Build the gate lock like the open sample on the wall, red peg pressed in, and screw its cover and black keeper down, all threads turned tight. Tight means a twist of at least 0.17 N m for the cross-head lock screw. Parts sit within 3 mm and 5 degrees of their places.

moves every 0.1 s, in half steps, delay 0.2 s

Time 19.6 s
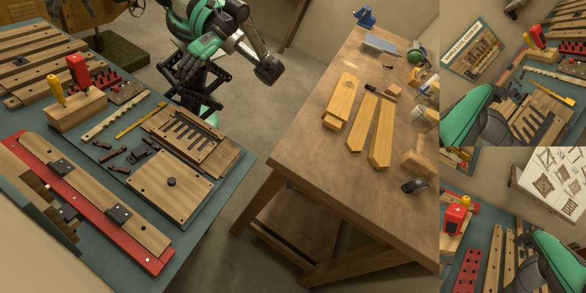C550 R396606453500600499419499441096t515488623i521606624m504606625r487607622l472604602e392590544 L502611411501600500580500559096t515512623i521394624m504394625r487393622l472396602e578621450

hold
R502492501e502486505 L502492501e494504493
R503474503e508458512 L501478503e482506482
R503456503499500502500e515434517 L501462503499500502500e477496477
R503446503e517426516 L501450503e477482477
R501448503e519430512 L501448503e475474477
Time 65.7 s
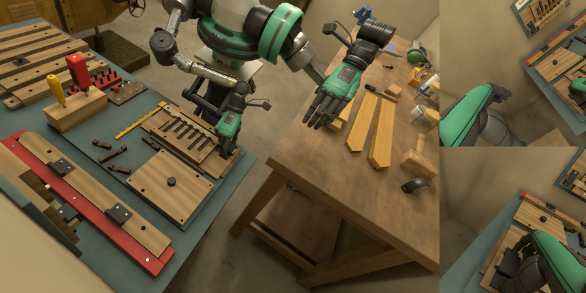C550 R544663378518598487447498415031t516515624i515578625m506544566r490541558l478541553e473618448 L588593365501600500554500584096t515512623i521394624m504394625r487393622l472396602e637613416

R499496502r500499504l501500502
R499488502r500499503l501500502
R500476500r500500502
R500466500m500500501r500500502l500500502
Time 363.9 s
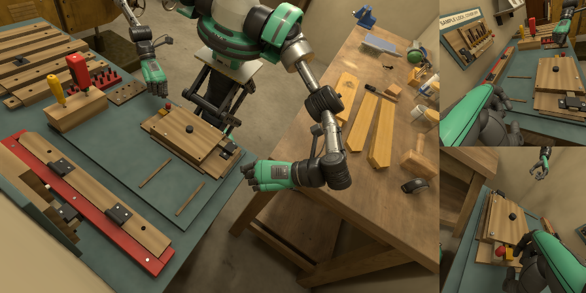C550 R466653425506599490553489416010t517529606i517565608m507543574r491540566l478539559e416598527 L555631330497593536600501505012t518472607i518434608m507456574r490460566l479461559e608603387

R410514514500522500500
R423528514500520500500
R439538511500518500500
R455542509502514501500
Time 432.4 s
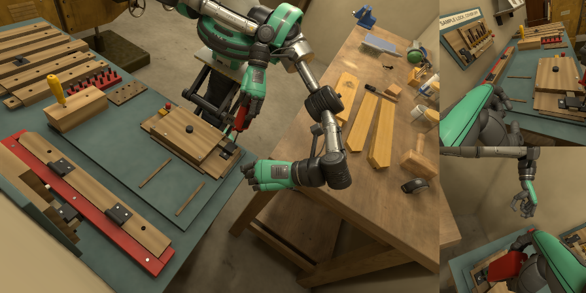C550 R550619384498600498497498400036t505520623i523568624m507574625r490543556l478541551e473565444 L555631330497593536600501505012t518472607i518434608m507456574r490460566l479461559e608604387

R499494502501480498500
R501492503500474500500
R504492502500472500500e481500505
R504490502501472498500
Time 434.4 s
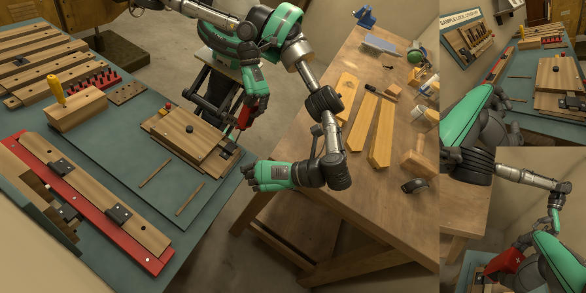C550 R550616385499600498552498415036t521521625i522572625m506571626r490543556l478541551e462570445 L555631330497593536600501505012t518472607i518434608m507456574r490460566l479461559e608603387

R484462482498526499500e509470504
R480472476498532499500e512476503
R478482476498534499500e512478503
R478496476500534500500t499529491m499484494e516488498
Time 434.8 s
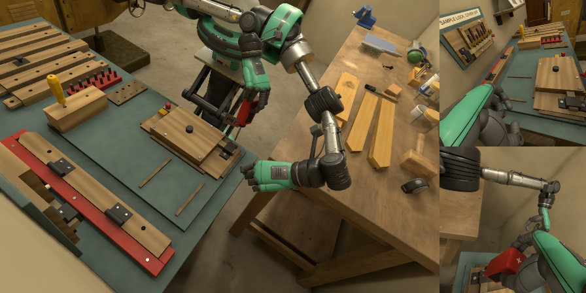C550 R548609382499600497539498408036t517521625i523572625m506572626r490543556l478541551e463565446 L555631330497593536600501505012t518472607i518434608m507456574r490460566l479461559e608603387

R478498474500534500500e518486499
R478500476499534502500
R481506479499532502500
R484512482498528499500
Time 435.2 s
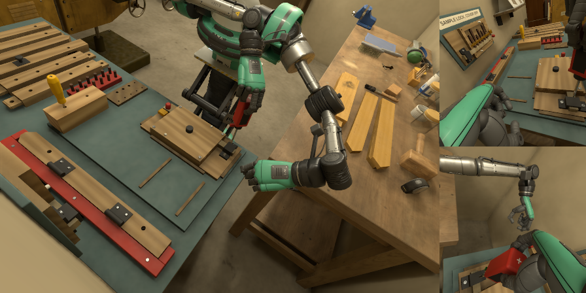C550 R543608376499600497515498401036t516521624i523571625m506572626r490543556l478541551e466562446 L555631330497593536600501505012t518472607i518434608m507456574r490460566l479461559e608603387

R486520486498522499500t499529491
R492524492499512502500
R497520497
R500510500500502500500
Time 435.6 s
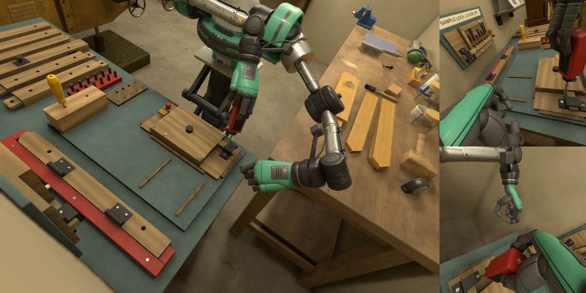C550 R539612372499600497496497400036t515521624i523571625m506572626r490543556l478541551e469563445 L555631330497593536600501505012t518472607i518434608m507456574r490460566l479461559e608603387

hold
hold
hold
R503502499
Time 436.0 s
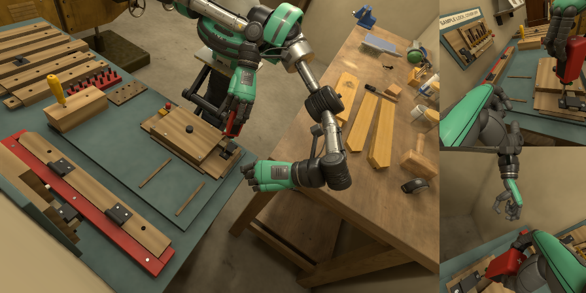C550 R539614372498600497494497400036t514520624i523571625m506572626r490543556l478541551e469564445 L555631330497593536600501505012t518472607i518434608m507456574r490460566l479461559e608603387

R505506498
R507506499
R505504498
hold
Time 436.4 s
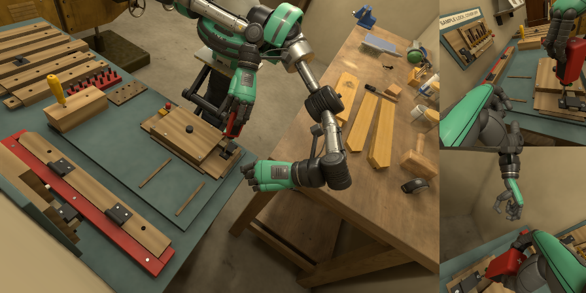C550 R540616372498600497494497400036t514520624i523571625m506572626r490543556l478541551e470565444 L555631330497593536600501505012t518472607i518434608m507456574r490460566l479461559e608603387

hold
R499496502
hold
hold
hold
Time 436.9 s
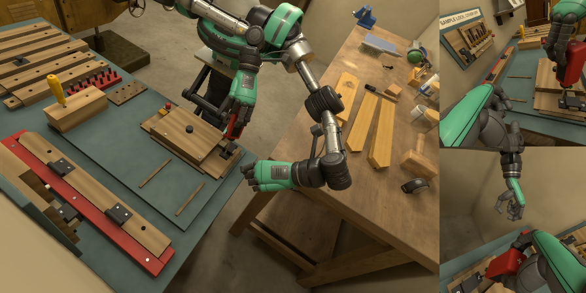C550 R541616371498600497494497400036t514520624i523571625m506572626r490543556l478541551e470565444 L555631330497593536600501505012t518472607i518434608m507456574r490460566l479461559e608603387

hold
R502498501
R502502501
R500504500
R499502502
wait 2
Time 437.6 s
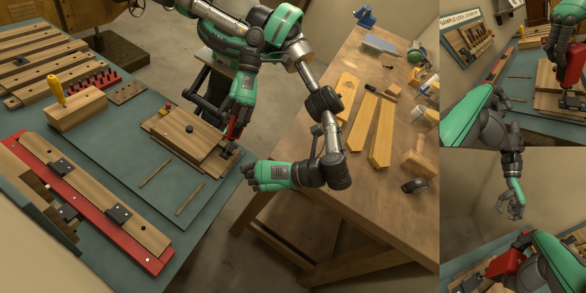C550 R541617371498600497494497400036t514520624i523571625m506572626r490543556l478541551e470565444 L555631330497593536600501505012t518472607i518434608m507456574r490460566l479461559e608603387

hold
R500504500
R500508500e497512497
R501510503e498522495
R500512500e495522496
R500514500
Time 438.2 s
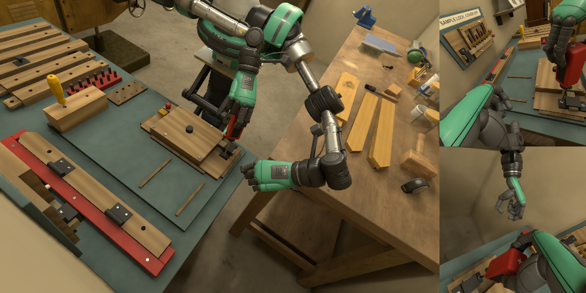C550 R541617371498600497494497400036t514520624i523571625m506572625r490543556l478541551e470568443 L555631330497593536600501505012t518472607i518434608m507456574r490460566l479461559e608603387

Rt504529492i499487497m500484494
hold
hold
hold
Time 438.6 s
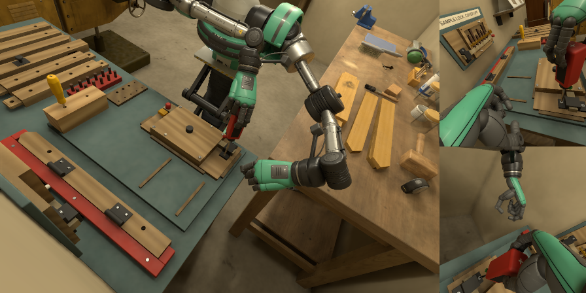C550 R541618371498600496494496400036t512520624i523570625m506573625r490543556l478541551e470569443 L555631331497593536600501505012t518472607i518434608m507456574r490460566l479461559e608603387

hold
Rt505530492
R500512500
hold
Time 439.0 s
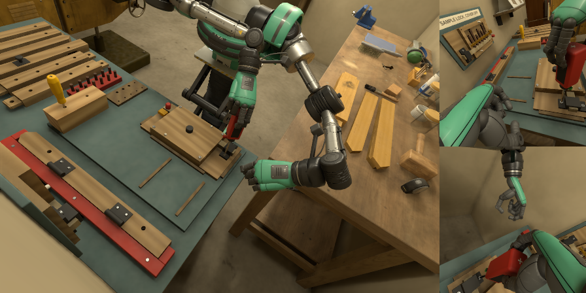C550 R541618371498600497494497400036t513520624i523570625m507573625r490543556l478541551e470569443 L555631331497593536600501505012t518472607i518434608m507456574r490460566l479461559e608603387

hold
hold
hold
R499512502t506530492
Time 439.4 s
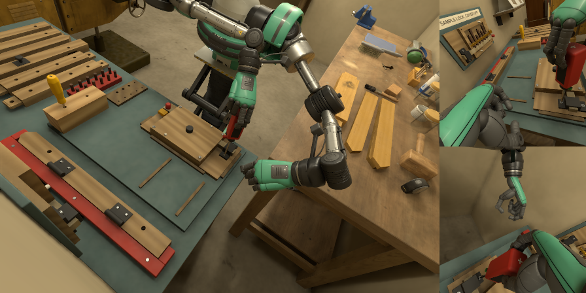C550 R541618371498600497494497400036t513520624i523570625m507572625r490543556l478541551e470569443 L555631331497593536600501505012t518472607i518434608m507456574r490460566l479461559e608603387

hold
hold
R500512500
hold
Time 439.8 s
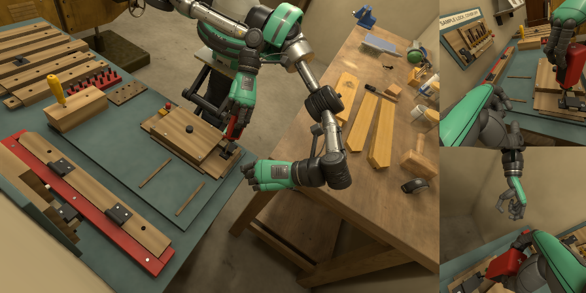C550 R541618371498600497494497400036t514520624i523570625m507572625r490543556l478541551e470569443 L555631331497593536600501505012t518472607i518434608m507456574r490460566l479461559e608603387

R500512500
hold
hold
hold
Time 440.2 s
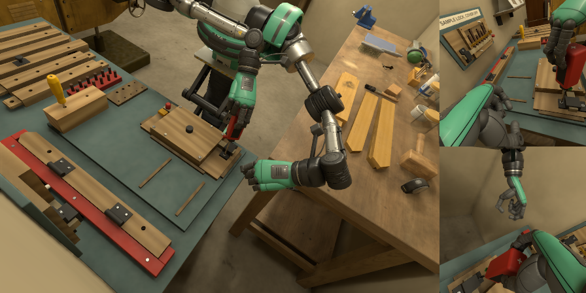C550 R541618371499600497494497400036t515520624i523570625m507572625r490543556l478541551e470569443 L555631331497593536600501505012t518472607i518434608m507456574r490460566l479461559e608603387

R500512500
hold
hold
hold
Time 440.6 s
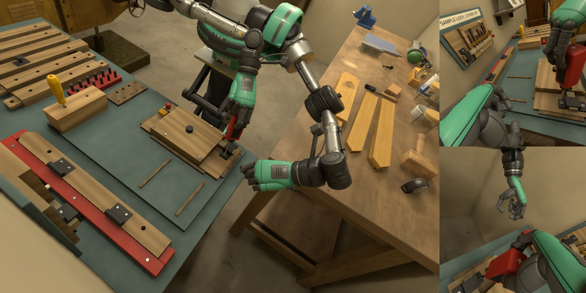C550 R541618371499600497494497400036t515520624i523570625m507572625r490543556l478541551e470569443 L555631331497593536600501505012t518472607i518434608m507456574r490460566l479461559e608603387

hold
R499512502
hold
R500512500
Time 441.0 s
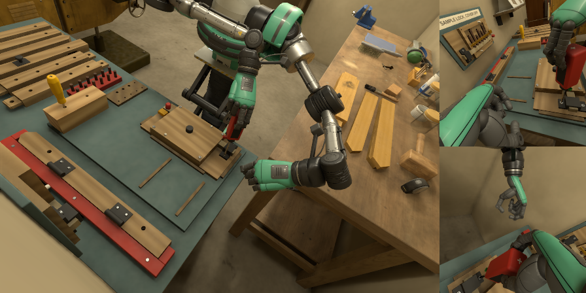C550 R541619371499600497494497400036t515520624i523570625m507572625r490543556l478541551e470569443 L555631330497593536600501505012t518472607i518434608m507456574r490460566l479461559e608603387

Rt506530491i498487497
hold
hold
hold
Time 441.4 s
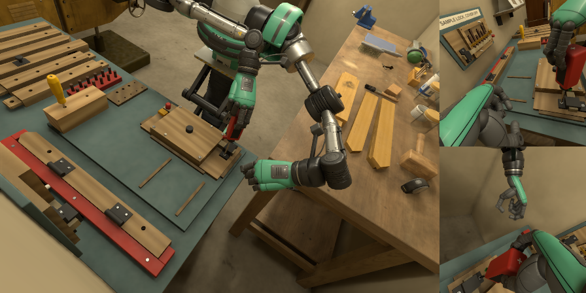C550 R541619371499600497494497400036t516520624i523571625m506572625r490543556l478541551e470569443 L555631331497593536600501505012t518472607i518434608m507456574r490460566l479461559e608603387

R499512502
Rt502529491m499485495
hold
hold
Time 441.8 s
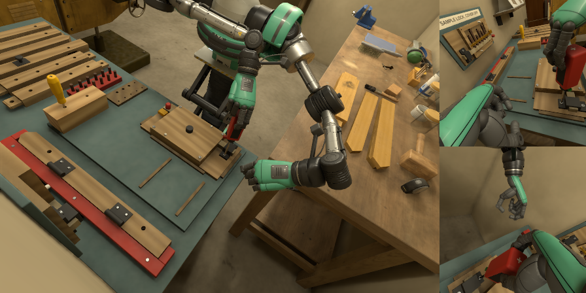C550 R541619371499600497494497400036t517520624i522571625m506572625r490543556l478541551e470569443 L555631330497593536600501505012t518472607i518434608m507456574r490460566l479461559e608603387

hold
hold
Rt518530492i498490497m498481494
hold
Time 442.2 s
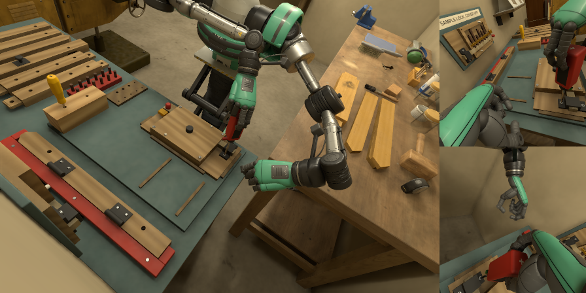C550 R541619371499600496496496400035t503521623i523568625m508574625r490543556l478541551e470569443 L556631330497593536600501505012t518472607i518434608m507456574r490460566l479461559e608603387

Rt521530492
hold
Rt522531492m497481494
R498508499502502501500t523531491
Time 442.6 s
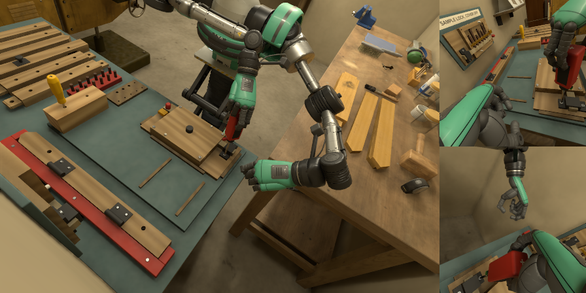C550 R541619371498600496496496400036t504521623i523568624m508574625r490543556l478541551e469569443 L555631330497593536600501505012t518472607i518434608m507456574r490460566l479461559e608603387

R498500499502492501500
R497492501500480500500t524532491
R499490502501474498500
R502490501501472498500
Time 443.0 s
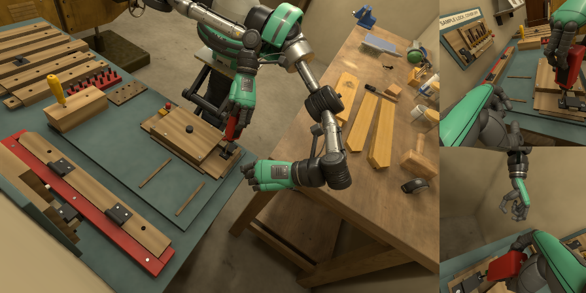C550 R541619371498600496506496400037t509520624i523569625m507574625r490543556l478541551e467570444 L555631330497593536600501505012t518472607i518434608m507456574r490460566l479461559e608603387

R502490501500472500500
R502488501498472499500
R504488502499472497500t514531490i499487497m499484494
R501486503499472497500e485504505
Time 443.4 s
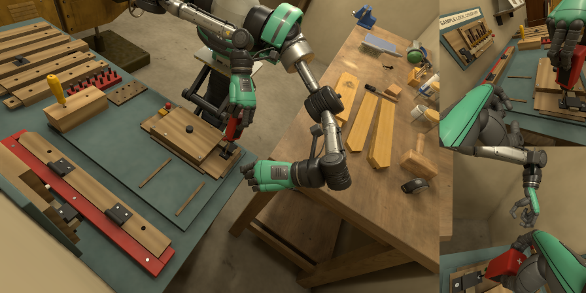C550 R541618371499600497530497405037t518520625i522571625m506572625r490543556l478541551e462573444 L555631330497593536600501505012t518472607i518434608m507456574r490460566l479461559e608603387

R501484503498472499500
R503484503498472499500t505530491i499485496m500486495
R502484505500484500500t502529491m500487495
R500484504t498529491
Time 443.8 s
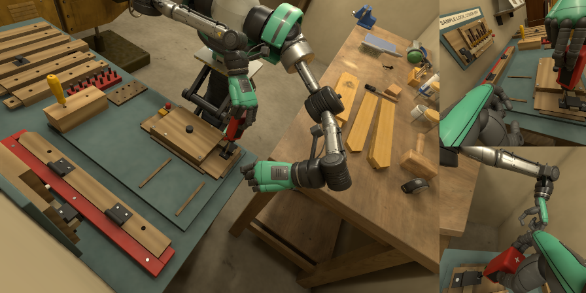C550 R541618371500600496551497414035t527521624i522572625m505570625r490543556l478541551e460576445 L555631330497593536600501505012t518472607i518434608m507456574r490460566l479461559e608603387

R498498504t494528492m500489496
hold
Rt493529492
Rt493529491
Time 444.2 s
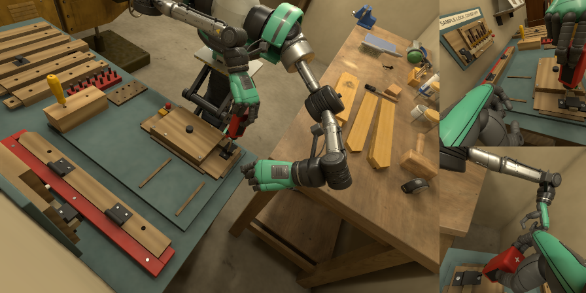C550 R541616372500600496553497415035t527521624i522572625m505569625r490543556l478541551e460575445 L555631330497593536600501505012t518472607i518434608m507456574r490460566l479461559e608603387

R499494502t493529491
R494478500500504500500
R484462496500510500500t495529491e500466506
R470460490500520500500e495452513
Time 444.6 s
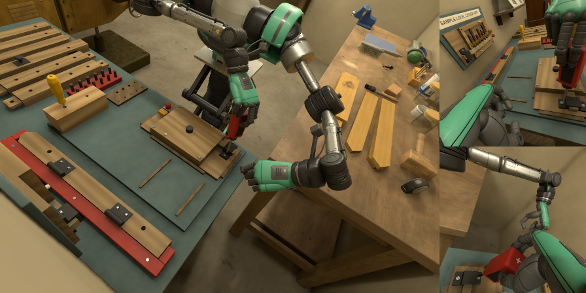C550 R540615371500600497551497414036t521521625i522572625m505571626r490543556l478541551e460575445 L555631330497593536600501505012t518472607i518434608m507456574r490460566l479461559e608603387

R457468484500530500500e492456514
R450480479500534500500t497529491i500486496m501485494
R448490479499534502500
R449492477499534502500
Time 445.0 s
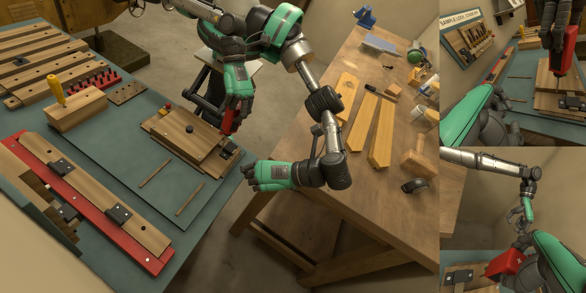C550 R532608368500600497534497406036t517521625i522571625m506572626r490543556l478541551e458566448 L555631330497593536600501505012t518472607i518434608m507456574r490460566l479461559e608604387

R451494477499534502500
R454490481499534502500
R458488482502530501500
R465494485500524500500
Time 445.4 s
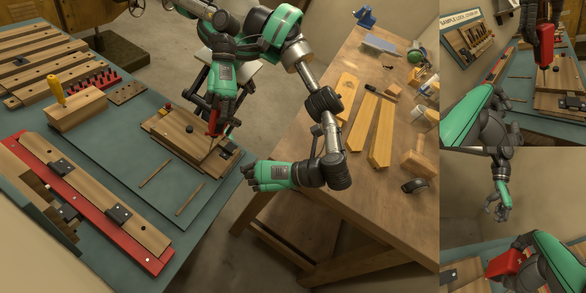C550 R521607363498600497508497400036t514520624i523571625m507573626r490543556l478541551e458564449 L555631330497593536600501505012t518472607i518434608m507456574r490460566l479461559e608604387

R474502489499518502500
R487508495
R498510499
R501508503500500500500
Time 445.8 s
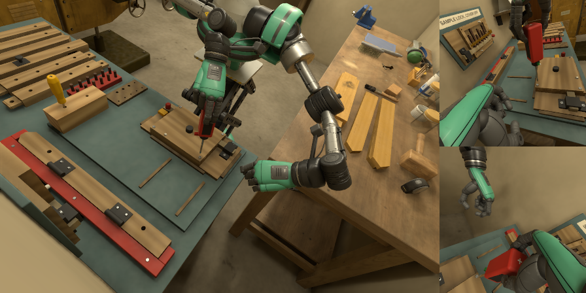C550 R515608361497600497495497400036t514520624i523571625m507573626r490543556l478541551e458564449 L555631330497593536600501505012t518472607i518434608m507456574r490460566l479461559e608604387

hold
hold
hold
hold
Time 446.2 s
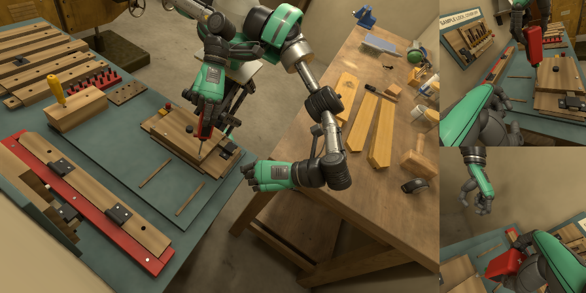C550 R515609361497600497495497400036t514520624i523571625m507573626r490543556l478541551e458564448 L555631330497593536600501505012t518472607i518434608m507456574r490460566l479461559e608604387

R504500500
R508502497
R508504497t502529491i499487497
R507502499
hold
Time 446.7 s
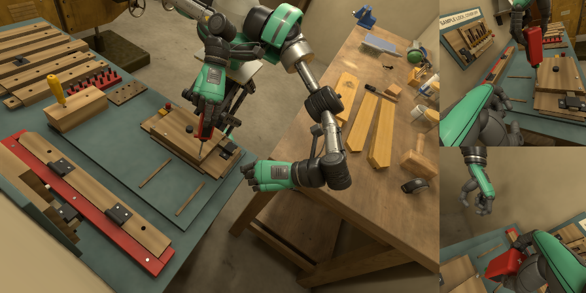C550 R516610360497600497495497400036t514520624i523571625m507573626r490543556l478541551e459565448 L555631330497593536600501505012t518472607i518434608m507456574r490460566l479461559e608604387

hold
hold
hold
R499498502
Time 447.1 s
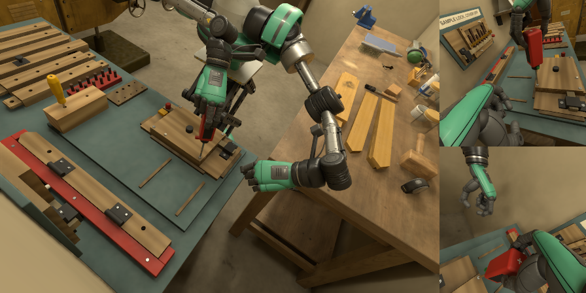C550 R517610360497600497495497400037t514520624i523571625m507573626r490543556l478541551e460565448 L555631330497593536600501505012t518472607i518434608m507456574r490460566l479461559e608604387

R499500502t503530491
R499504502
R500504500
R502502501
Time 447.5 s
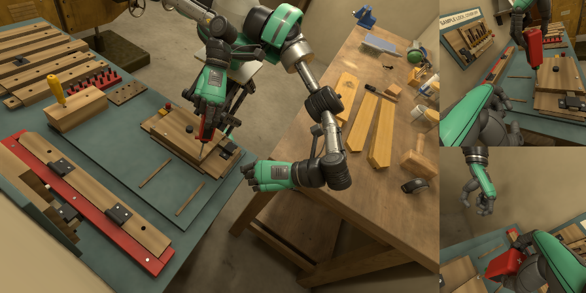C550 R517611360497600497495497400037t515520624i524571625m507573626r490543556l478541551e459565448 L555631330497593536600501505012t518472607i518434608m507456574r490460566l479461559e608604387

hold
hold
hold
R499504502
R499508502
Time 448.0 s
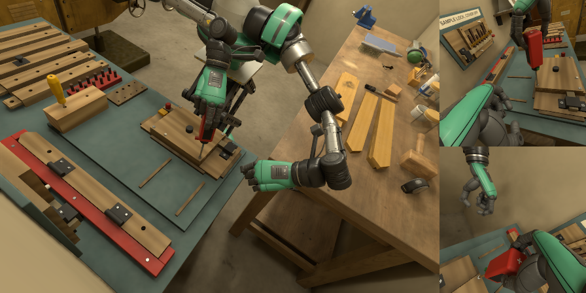C550 R517611360497600497495497400036t515520624i524571625m507572625r490543556l478541551e459566447 L555631330497593536600501505012t518472607i518434608m507456574r490460566l479461559e608604387

R498512499
R498514499
hold
R500514500
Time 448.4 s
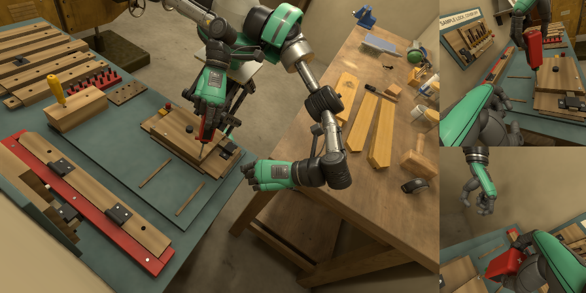C550 R517611360497600497495496400036t515520624i524571625m507573625r490543556l478541551e459566447 L555631331497593536600501505012t518472607i518434608m507456574r490460566l479461559e608604387

hold
hold
hold
hold
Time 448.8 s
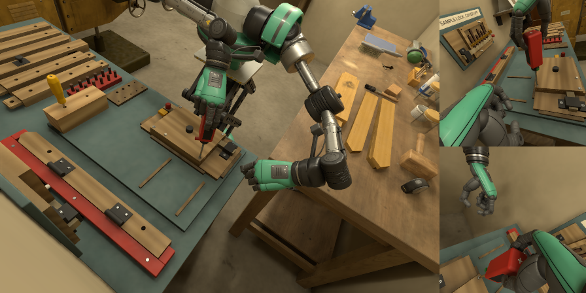C550 R517612360498600497495496400036t514521624i524571625m507573625r490543556l478541551e459566447 L555631331497593536600501505012t518472607i518434608m507456574r490460566l479461559e608604387

R498512499
hold
Rt504529491
R500514500
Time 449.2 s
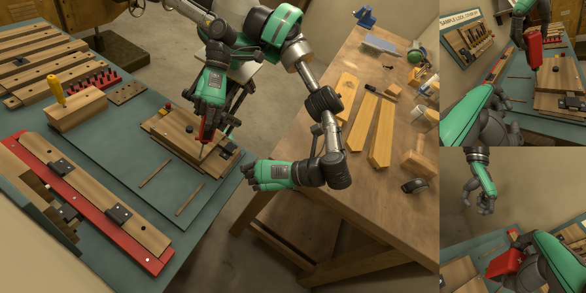C550 R517612360497600497495497400036t514521624i524571625m507573625r490543556l478541551e459566447 L555631331497593536600501505012t518472607i518434608m507456574r490460566l479461559e608604387

hold
hold
hold
hold
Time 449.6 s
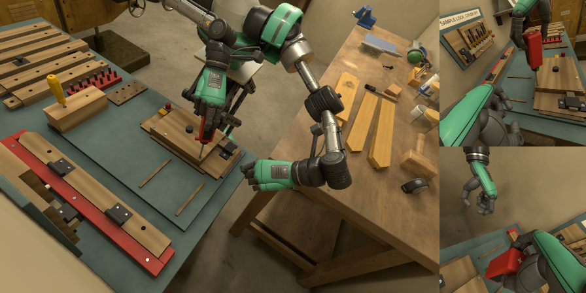C550 R517612360497600497495496400036t515520624i524571625m507573625r490543556l478541551e459566447 L555631331497593536600501505012t518472607i518434608m507456574r490460566l479461559e608604387

hold
hold
hold
hold
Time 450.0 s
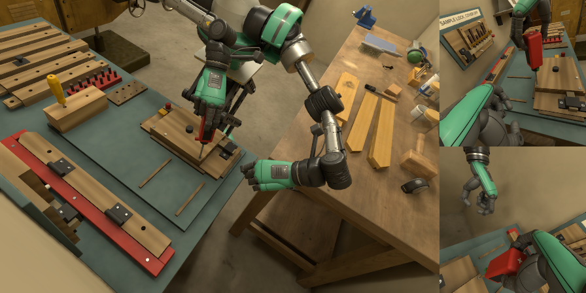C550 R517612360497600497495496400036t515520624i524571625m507573625r490543556l478541551e459566447 L555631331497593536600501505012t518472607i518434608m507456574r490460566l479461559e608604387

R499512502
hold
R498512499
hold
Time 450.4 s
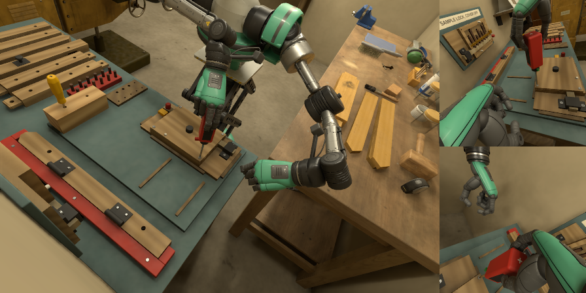C550 R517612360497600497495496400036t515520624i524571625m507573625r490543556l478541551e459566447 L555631330497593536600501505012t518472607i518434608m507456574r490460566l479461559e608604387

R500512500t505530491i498487497
hold
R500512500
hold
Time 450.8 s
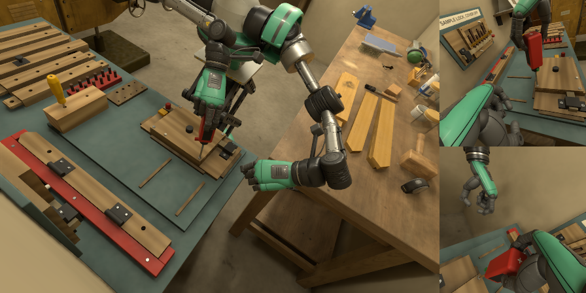C550 R517612360497600497495496400036t516520624i523571625m507573625r490543556l478541551e459566447 L555631331497593536600501505012t518472607i518434608m507456574r490460566l479461559e608604387

R500512500
hold
R500512500
hold
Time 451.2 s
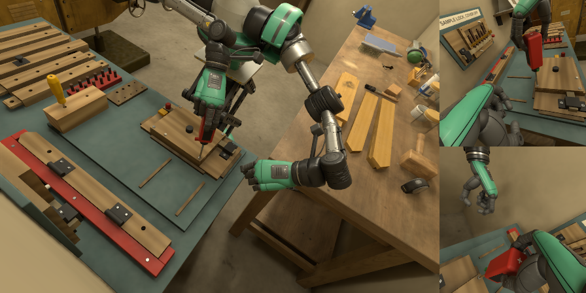C550 R517613360497600497495497400036t516520624i523571625m507572625r490543556l478541551e459566447 L555631331497593536600501505012t518472607i518434608m507456574r490460566l479461559e608604387

hold
R500512500
hold
hold
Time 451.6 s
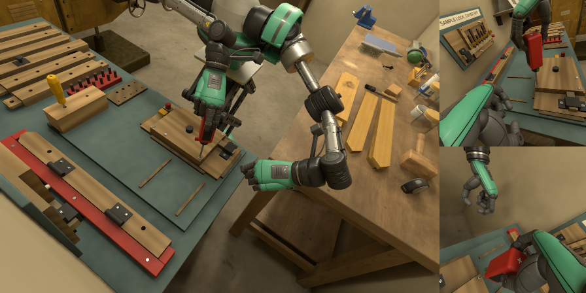C550 R517613360497600497495497400036t516520624i523571625m507572625r490543556l478541551e459567447 L555631331497593536600501505012t518472607i518434608m507456574r490460566l479461559e608604387

hold
R499512502
Rt502530491i499487497m498484495
R498512499
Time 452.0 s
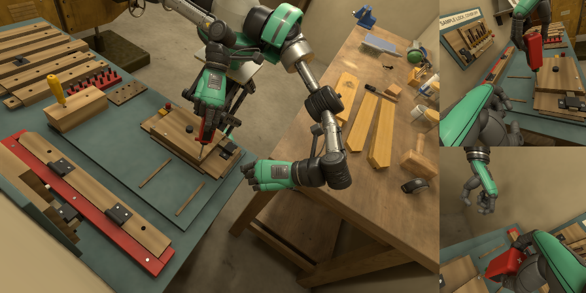C550 R517613360497600497495497400036t516520624i523571625m507573625r490543556l478541551e459567447 L555631330497593536600501505012t518472607i518434608m507456574r490460566l479461559e608604387

Rt509529491i499488497m498482494
Rt517530492i498491498
Rt520530492m498480493
Rt521531492
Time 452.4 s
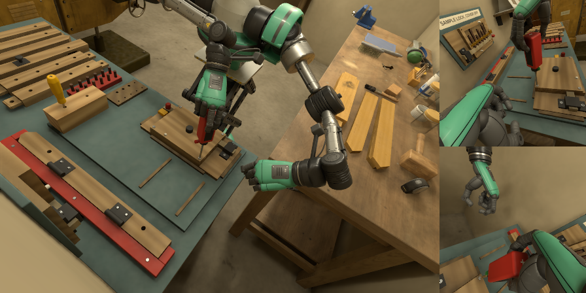C550 R517613360497600496496496400035t503521623i523568624m507575625r490543556l478541551e459567447 L556631330497593536600501505012t518472607i518434608m507456574r490460566l479461559e608604387

Rt522531491
hold
R497508501502504501500t524532491
R497500501502492501500
R497494501503480499500
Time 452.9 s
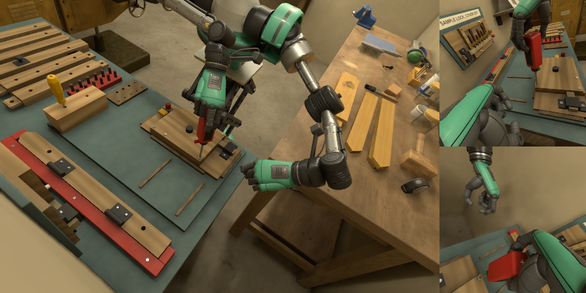C550 R517613360497600496499496400036t505520623i523568625m508574625r490543556l478541551e459567447 L555631330497593536600501505012t518472607i518434608m507456574r490460566l479461559e608604387

R500492500501474498500
R502490501500472500500t521532490i498490498m497481494
R504490502500472500500
R504490502498472499500
